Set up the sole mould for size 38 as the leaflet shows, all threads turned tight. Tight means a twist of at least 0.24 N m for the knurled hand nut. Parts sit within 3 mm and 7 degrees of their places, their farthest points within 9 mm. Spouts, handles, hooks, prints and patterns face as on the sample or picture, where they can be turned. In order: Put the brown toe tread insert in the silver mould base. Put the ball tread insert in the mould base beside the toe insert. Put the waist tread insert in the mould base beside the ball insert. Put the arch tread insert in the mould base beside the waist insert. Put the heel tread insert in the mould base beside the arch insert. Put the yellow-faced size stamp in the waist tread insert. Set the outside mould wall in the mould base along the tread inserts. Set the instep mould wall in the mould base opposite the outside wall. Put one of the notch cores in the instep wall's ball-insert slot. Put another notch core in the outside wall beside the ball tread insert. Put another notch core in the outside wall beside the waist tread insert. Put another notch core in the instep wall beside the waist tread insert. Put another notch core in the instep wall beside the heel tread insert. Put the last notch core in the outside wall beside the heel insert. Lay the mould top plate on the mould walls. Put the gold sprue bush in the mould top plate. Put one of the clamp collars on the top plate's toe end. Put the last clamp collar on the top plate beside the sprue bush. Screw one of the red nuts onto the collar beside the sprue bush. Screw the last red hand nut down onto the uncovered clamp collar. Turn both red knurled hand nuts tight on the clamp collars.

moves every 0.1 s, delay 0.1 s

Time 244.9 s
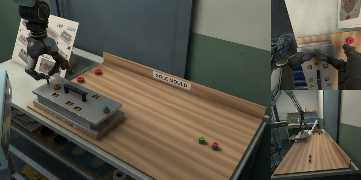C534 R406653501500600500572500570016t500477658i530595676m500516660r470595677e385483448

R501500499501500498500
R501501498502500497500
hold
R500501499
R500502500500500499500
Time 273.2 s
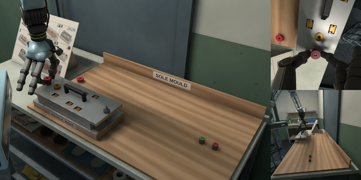C534 R406655500500600500448500415027t500473675i530619662m500523677r470619662e426487443

R499499500500556500500i500492505r500492506
R500499500500556500500i500492505r500492505e471494504
R500499500500556500500t500523491i500492505r500492505
R499499500500556500500i500492505r500492505
R500499500499555500500i500492505r500492504
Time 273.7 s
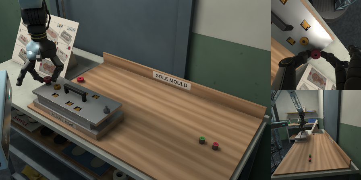C534 R406655501499600500401499486026t500474675i530608669m500523677r470608670e412484445

R500499500499555500500i500493504
R500499500500555499500
R500499500500556499500r500496502
R500499500500556499500e472500504
R500499500500556500500
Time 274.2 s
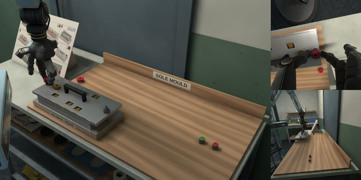C534 R406655501500600500435500576026t500473675i530598675m500523677r470598675e400483447

R500499500500555500500
R501499500500555500500
R501499500500555500500e471503504
R500499500500556499500
R500499500500556499500
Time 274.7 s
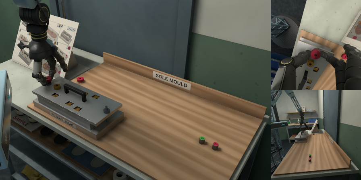C534 R406655501499600501538500593026t500473675i530598676m500523677r470595676e388483449

R501499500500555500500
R501499500500555500500
R501499500500555500500
R500499500500554500500
R501499500500538500500
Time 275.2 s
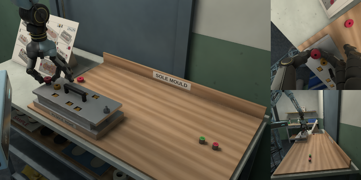C534 R406655501500600501596500528026t500473675i530598676m500523677r470595676e374486451

R501499500499517500500
hold
R501499500500499500500
hold
hold
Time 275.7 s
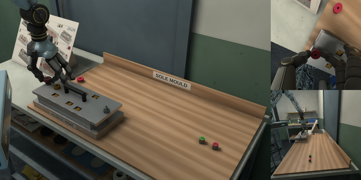C534 R406655501500600500599500483026t500473675i530598676m500523677r470595676e369487451

R501500500500500500500t500520493i500499500m500471488r500499500
Rt500509497m500488496
Rt500499500i500501500m500500501r500501500
R501499500500497500500i500501500m500501500r500501500
R501499500500492500500
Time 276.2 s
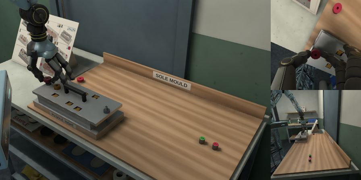C534 R406655501500600501598500483029t500472676i530597676m500524678r470595676e369487451

R500500499500484500500t500500499m500500499
R500500499500468500500t500499500m500502500
R500500499499453500500t500496500m500504500e520495498
R500500500499445500500t500496500m500504500
R500500500500444500500
